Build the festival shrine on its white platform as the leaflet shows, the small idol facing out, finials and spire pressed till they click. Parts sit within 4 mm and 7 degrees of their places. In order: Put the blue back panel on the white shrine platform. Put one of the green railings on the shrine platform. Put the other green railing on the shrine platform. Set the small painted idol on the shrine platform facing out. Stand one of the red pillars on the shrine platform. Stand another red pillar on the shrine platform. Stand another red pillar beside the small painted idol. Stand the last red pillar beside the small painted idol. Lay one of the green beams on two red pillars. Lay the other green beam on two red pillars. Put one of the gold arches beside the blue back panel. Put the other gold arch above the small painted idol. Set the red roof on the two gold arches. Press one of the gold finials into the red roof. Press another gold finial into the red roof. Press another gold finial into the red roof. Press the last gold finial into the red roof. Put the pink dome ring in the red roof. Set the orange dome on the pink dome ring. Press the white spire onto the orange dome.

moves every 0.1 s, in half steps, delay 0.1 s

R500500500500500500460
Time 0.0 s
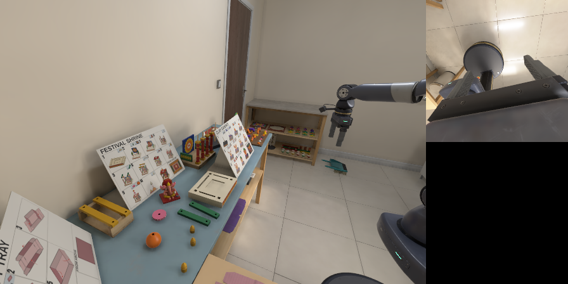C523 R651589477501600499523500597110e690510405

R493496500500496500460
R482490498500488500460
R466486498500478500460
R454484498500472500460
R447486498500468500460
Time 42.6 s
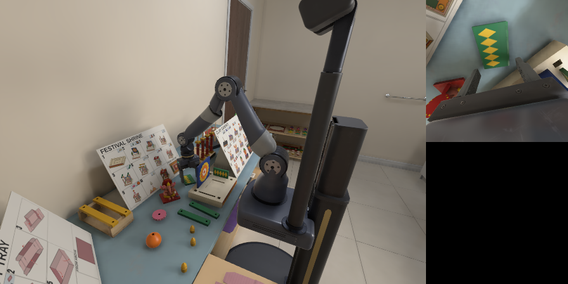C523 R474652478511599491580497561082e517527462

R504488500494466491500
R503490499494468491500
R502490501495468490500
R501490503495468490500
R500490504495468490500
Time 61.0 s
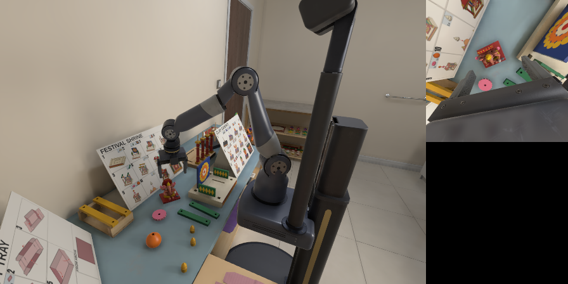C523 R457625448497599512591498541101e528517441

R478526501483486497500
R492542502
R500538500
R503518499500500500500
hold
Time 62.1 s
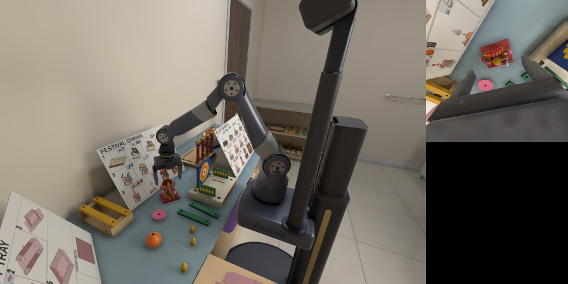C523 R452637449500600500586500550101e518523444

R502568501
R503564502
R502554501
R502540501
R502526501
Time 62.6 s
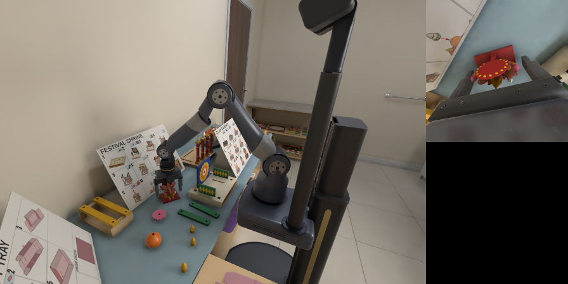C523 R452654449501600500586499551101e508531445

R502510501
hold
hold
R502498501500500500460
R502498501500500500460
R502498501499500502460
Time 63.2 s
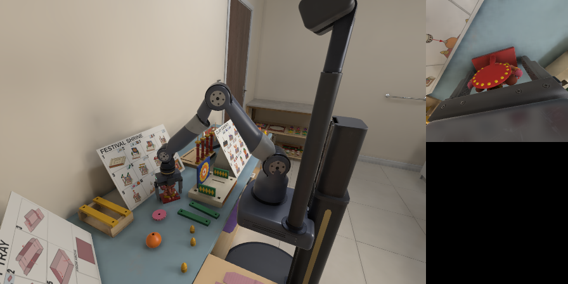C523 R452656449501600500586499551096e506533445

R502498501499500502460
R502498501500500500460
R502498501500500500490
R502494501500500500490
R502472501500496500490
R503446499500494500500
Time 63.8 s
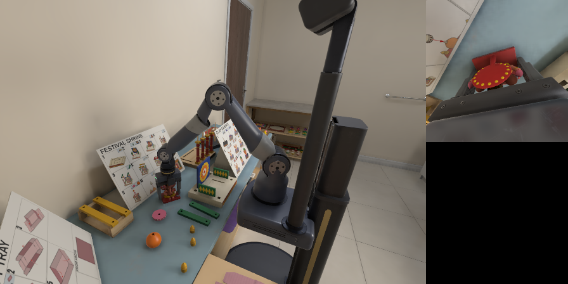C523 R452656449500600500586500551083e507532445

R503418499500490500500
R504400500500486500500
R516396505500484500500
R530400509500484500500
R550408514500482500500
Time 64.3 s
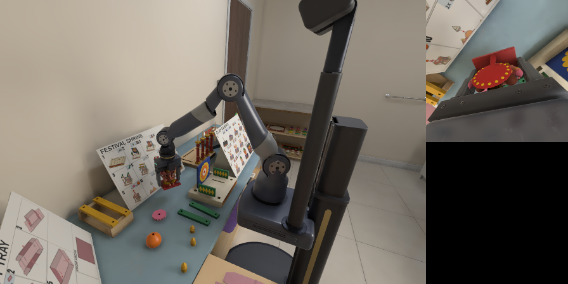C523 R453634449500600500580500560083e519522444

R566418520500482500500
R578428522500484500500
R584438524500484500500
R591454528501484498500
R597470530501484498500
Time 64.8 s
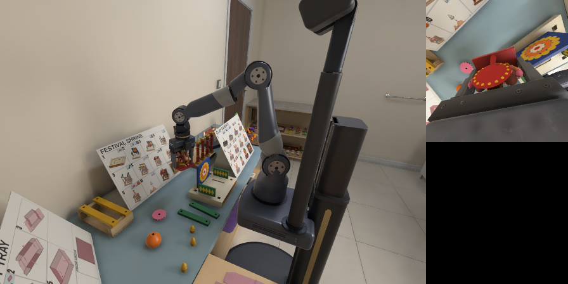C523 R471613454499600500569501572083e544511444

R601490530501484498500
R600512529501484498500
R593536529500482500500
R583554526500482500500
R561574519501482498500
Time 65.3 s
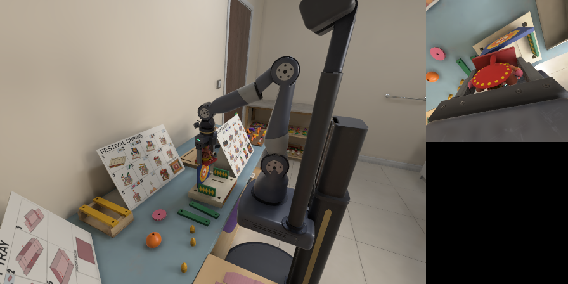C523 R497613462499600500557501582083e566508442

R538590512501484498500
R517600506501484498500
R505598503500486500500
R501578503500490500500
R502558501500494500500
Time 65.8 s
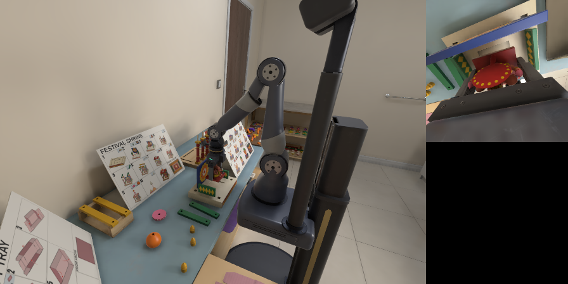C523 R507635465500600500544500590083e552509447

R500530500
hold
hold
R501504498
R502510497
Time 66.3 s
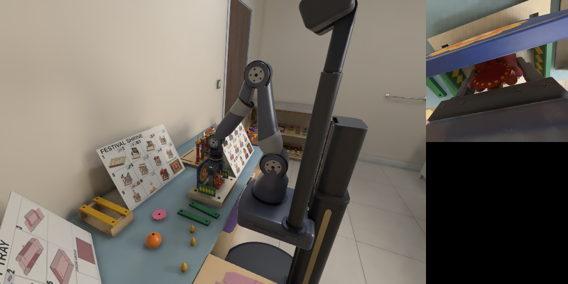C523 R507645465500600500540500591083e543512450

R502514497
R501514498
R500508500
R502502501
hold
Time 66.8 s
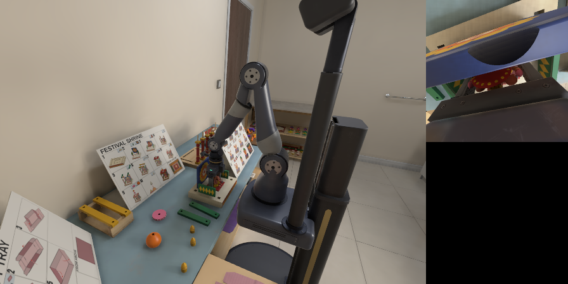C523 R507649464500600500540500592083e540513452

hold
R502500501500500500513
hold
hold
hold
R500488500
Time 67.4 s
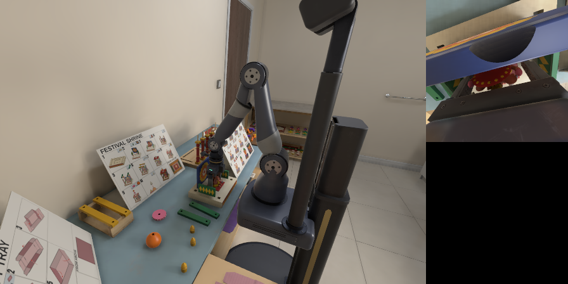C523 R507649464500600500540500591096e540513452

R500466500
R502448501
R503440499
R502430501
R501414503
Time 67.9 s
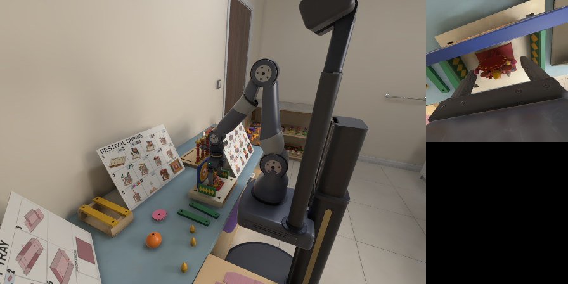C523 R507639464500600500540500591096e551510447

R495408516
R485412535500502500500
R474424557500502500460
R466438573498502499460
R463448583498502499460
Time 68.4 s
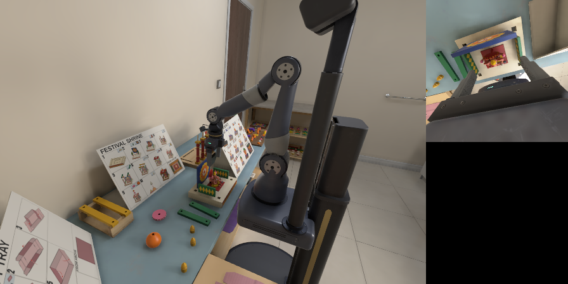C523 R504616471500600500541500591096e566508442

R463452586500502500460
R463456586503500499463
R461462589503500499500
R460468591
R460474591500502500500
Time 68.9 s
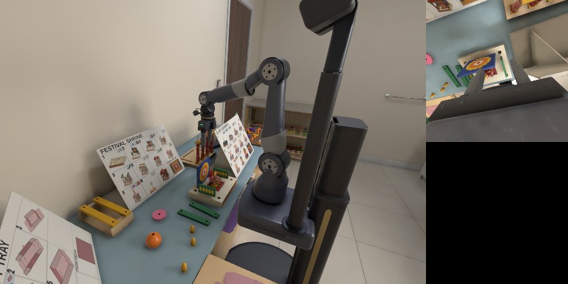C523 R493603495500600500542500591052e556509450

R460480591
R458482594502502501500
R465504579
R474542557
R484564533
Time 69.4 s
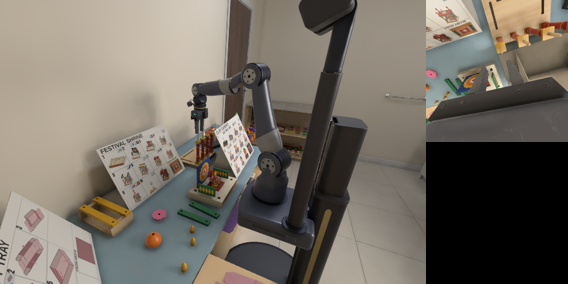C523 R482599519500600499544501590042e542515465

R495562511502502501500
R502544501
hold
R501502498
hold
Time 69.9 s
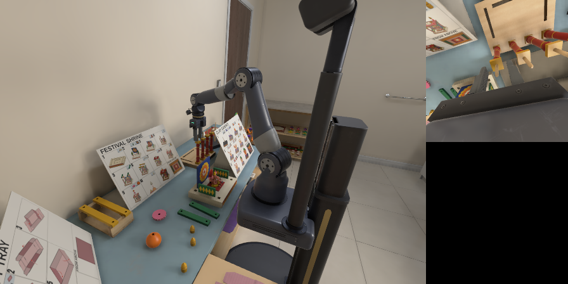C523 R480612523500600500544500590042e537519470

hold
hold
R503518499
R503534499
R503532499
R503522499
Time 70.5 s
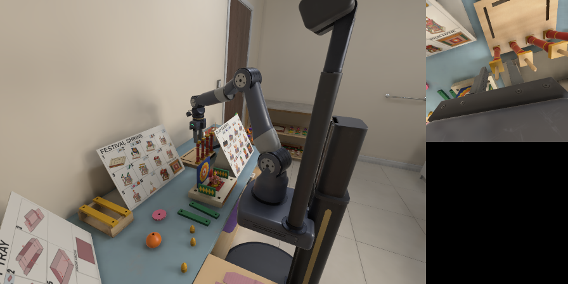C523 R480615523500600500544500590042e536519471

R502510501
hold
hold
R501500498501500498460
R501500498501500498460
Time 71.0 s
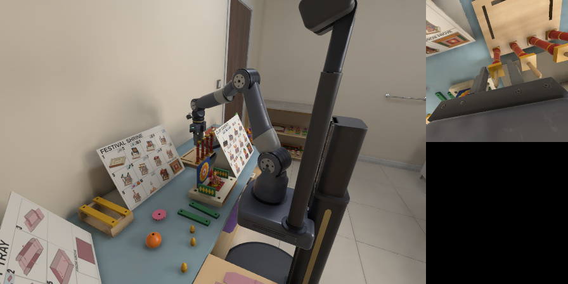C523 R480618523500600500544500590041e535520472

R501498498500500500462
hold
hold
hold
R500496500
R500480500
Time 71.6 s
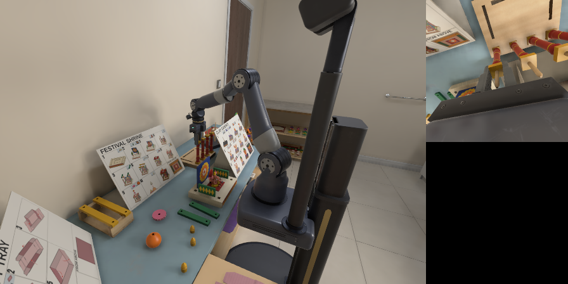C523 R480618523500600500544500590025e535520472

R502462497
R500450481
R494450461500498500500
R487462431
R483476407
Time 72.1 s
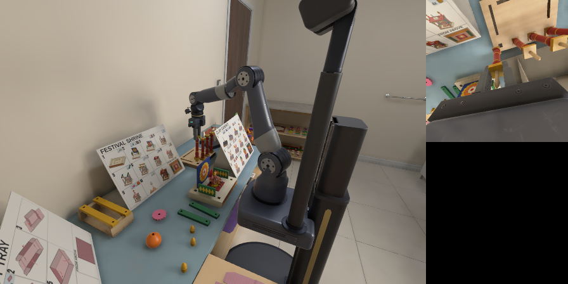C523 R479608517500600501544499590025e538517467

R480482396497498501500
R482484397497498501500
R482484397
R480484396
R480484396
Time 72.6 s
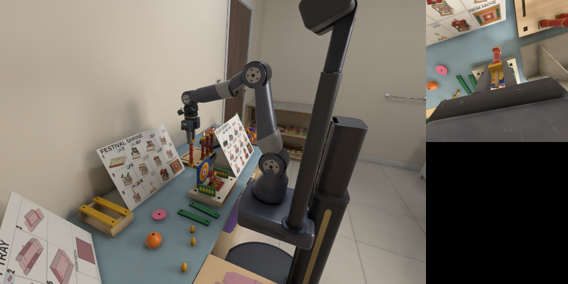C523 R473603489500600500543499590025e543512454

R480484396499498502500
R480484396
R487484400
R512492409498498499500
R542502425
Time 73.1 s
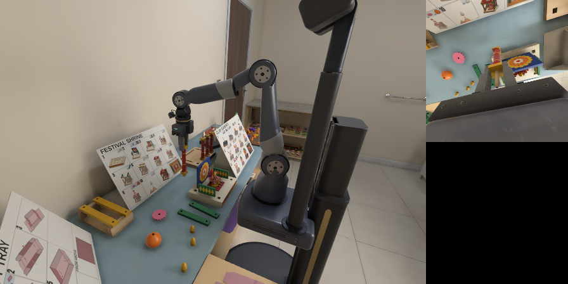C523 R469599461500600501542499591025e546511446

R569516453497498501500
R580530481
R554544496
R519548500
R502532501
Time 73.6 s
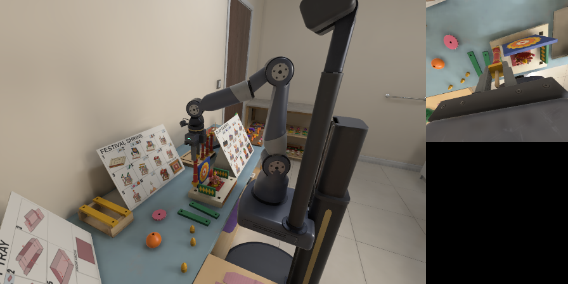C523 R484607452500600500541500591025e558508442

hold
hold
hold
R499506502502500501500
R498512503
R499516502
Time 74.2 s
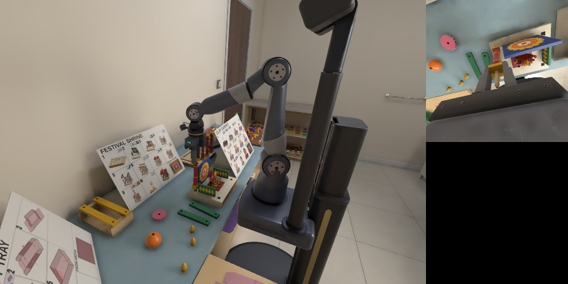C523 R483610452500600500541500591025e556509442

R499518502501500498500
R502520501
R502518501
R502510501
hold
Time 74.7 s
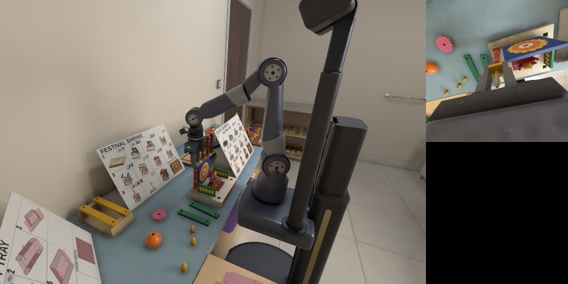C523 R483615452500600501541499591025e553509443

hold
hold
R502498501500500500513
hold
hold
hold
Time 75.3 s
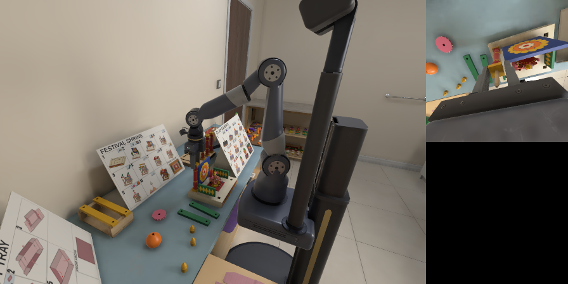C523 R483616452500600501541499591037e553509443

R500488500
R500464500
R500440507
R497422520
R492426542500500500504
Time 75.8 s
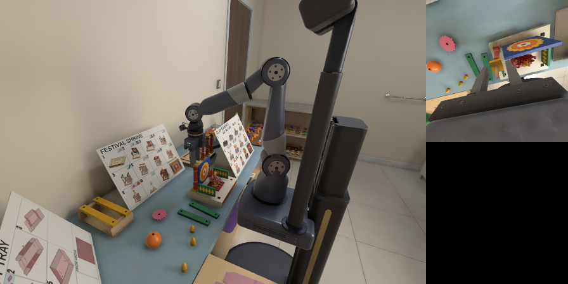C523 R483608452500600501541499591038e556508442

R485444570
R481460592500502500500
R483468600
R489474601
R496484601
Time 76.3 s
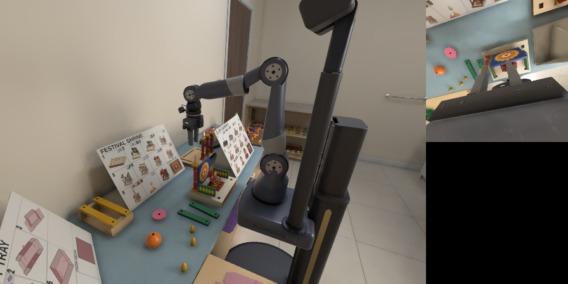C523 R479593472500600500542500591038e555509445

R504494604500502500500
R511504603
R516510604
R518510600
R518510603502502501500
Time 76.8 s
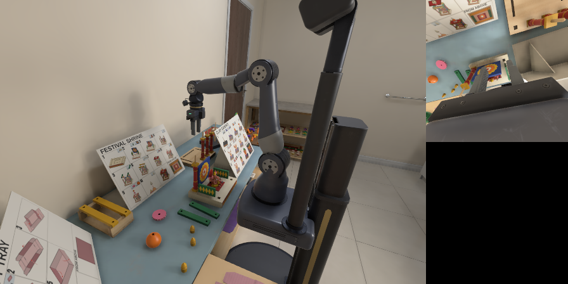C523 R480592500500600499542501591042e548511455

R520510604
R519512601
R519512601
R516528585503502499500
R511558558
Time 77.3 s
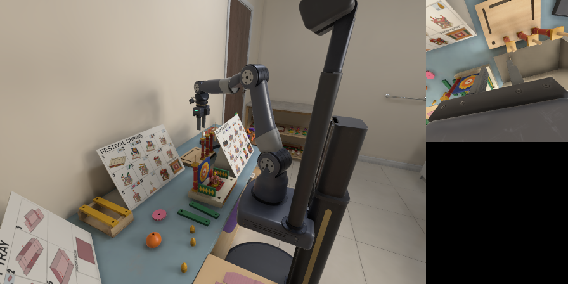C523 R485595525500600499543501590042e542516469

R506572532
R503564511
R500542500
R501518498500502500500
R501502498
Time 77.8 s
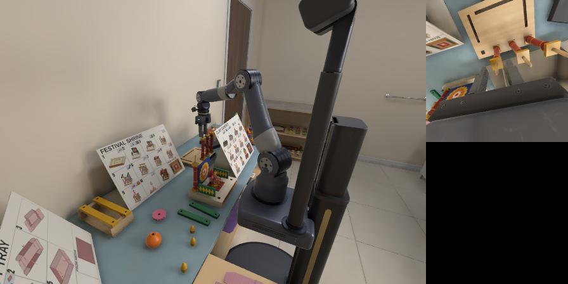C523 R487611537500600500544500590042e538521477

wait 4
R501498498
hold
hold
R502516497500498500500
R504532498
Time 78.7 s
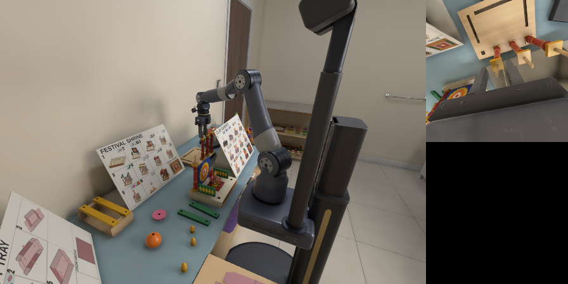C523 R487612537500600500545500590042e538521477

R503532499
R500522500
R501512498
hold
hold
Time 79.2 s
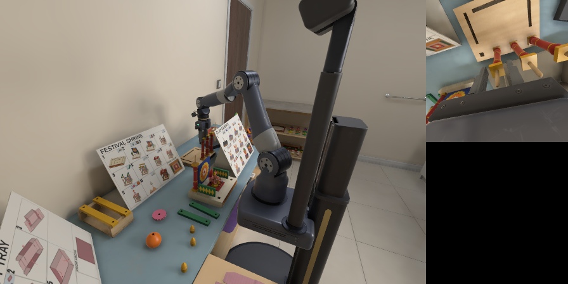C523 R487618536500600500544500590042e536522478

R500498500500500500460
R500498500500500500460
R502500501500500500460
hold
hold
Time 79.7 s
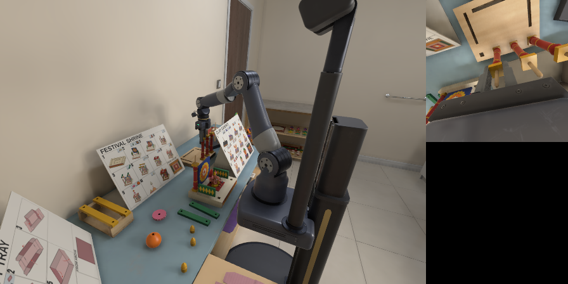C523 R487618537500600500544500590025e536522478

R501498498
R501496498
R501482498
R501464498
R498450492
R494442482500498500500
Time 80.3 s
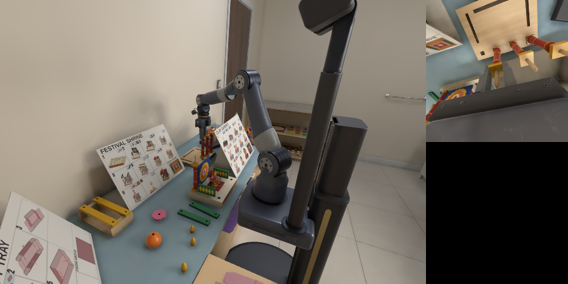C523 R487613536500600500544500590025e537521477

R484444457
R480450433
R497466418500498500500
R522482412
R539494414
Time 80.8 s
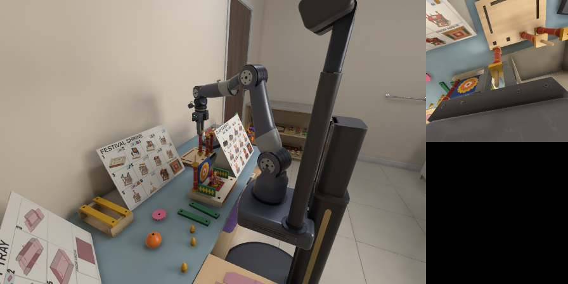C523 R485601521500600500542499591025e542516467

R547500416
R548504415497498501500
R548506415
R544512426500498500500
R538522439
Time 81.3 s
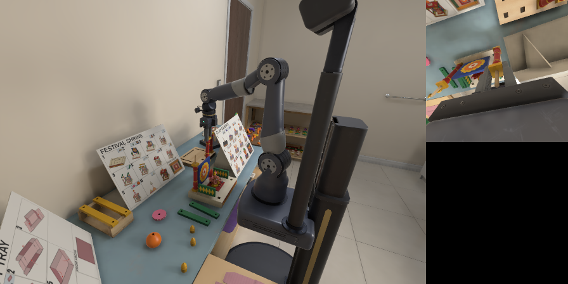C523 R497602497500600500541500591025e557509451

R522534464
R507540488
R500528500
hold
hold
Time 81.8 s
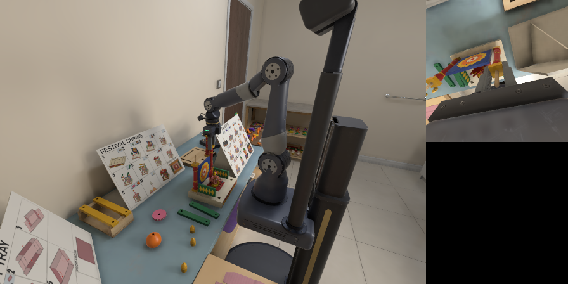C523 R501610491500600500541500591025e560508447

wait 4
R501500503
hold
hold
hold
R499506497
R500514496
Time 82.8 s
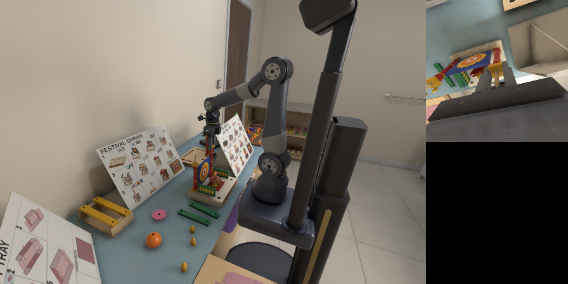C523 R501610491500600500541500591025e560508447

R501516498498500499500
R500516500
R500518500
R502518501
R502510501
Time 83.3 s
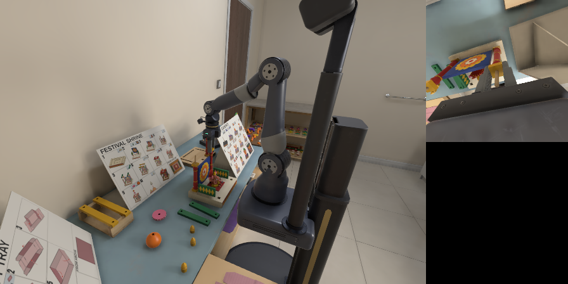C523 R500614490500600499541500591025e557509449

hold
hold
R501502498500500500513
hold
hold
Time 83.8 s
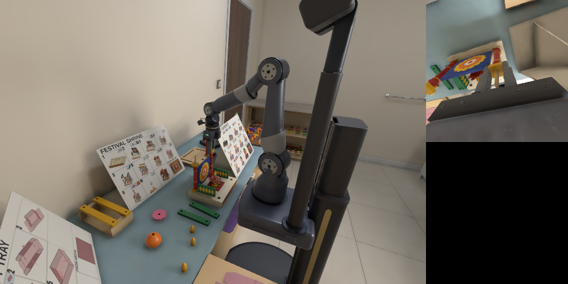C523 R501616490500600499541500591029e557509449

hold
R502486501
R502466501
R495452516
R486452541
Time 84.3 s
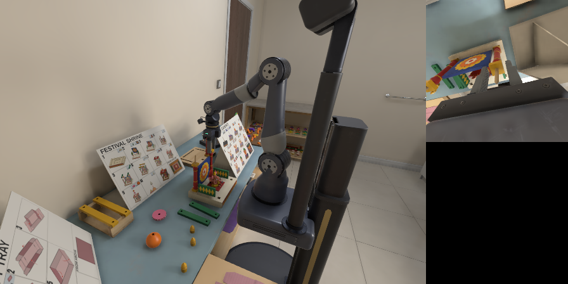C523 R501613490500600499541500591038e559509448

R476460565
R471470581500502500500
R468474589
R467476590
R467476590502502501504
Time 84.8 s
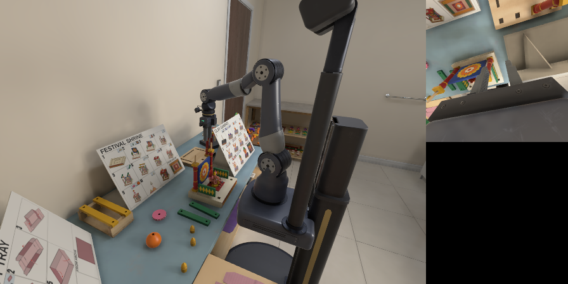C523 R494602508500600499542501591038e552511456

R468476589
R477478590
R492484592
R512492595500502500500
R529500593
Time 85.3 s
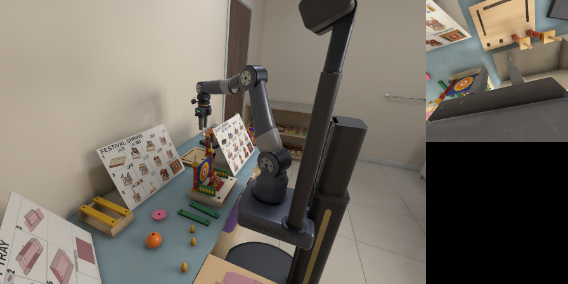C523 R487597533500600499542501591042e542517472

R532524574503502499500
R524556545
R512568522
R505560508
R501540498
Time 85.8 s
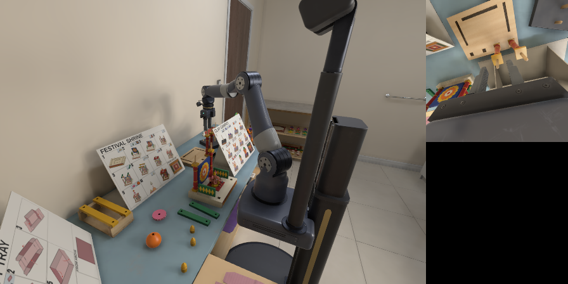C523 R493606550500600499544500590042e539524483

hold
R501502498
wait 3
R501498498
hold
R502498497
hold
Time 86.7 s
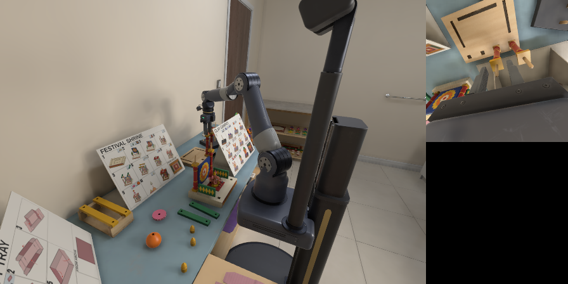C523 R493612550500600500544500590042e539525484

hold
hold
R500514500500502500500
R500530500
R500532500
R500524500
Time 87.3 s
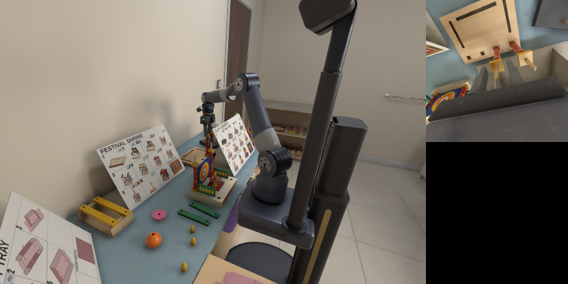C523 R493615550500600500545500590042e538525485

R503512499
hold
hold
R501498498500500500460
R501498498500500500460
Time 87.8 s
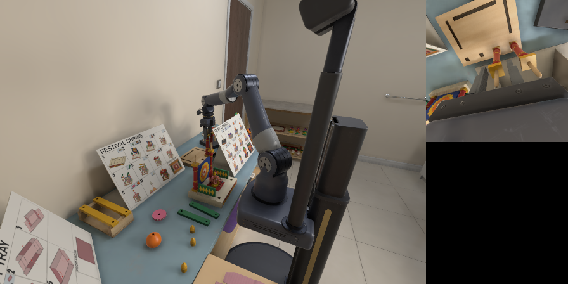C523 R493618550500600500544500590042e537526486

R500498500500500500460
hold
hold
hold
R501496498
R501478498
